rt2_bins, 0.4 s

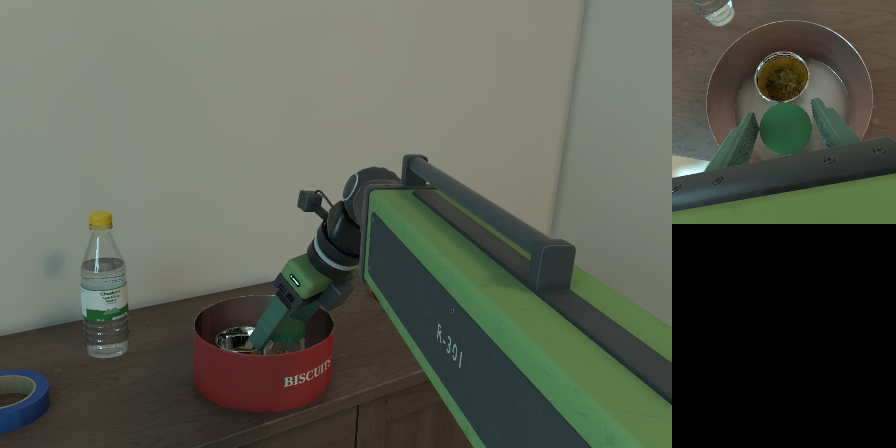R 369 -554 86, 50 -25 -83, -45 -89 0, 67. Camera 169 246 487, 15 -95 -29, -98 -17 5

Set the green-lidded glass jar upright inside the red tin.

0 128 128 162 127 126 128 100
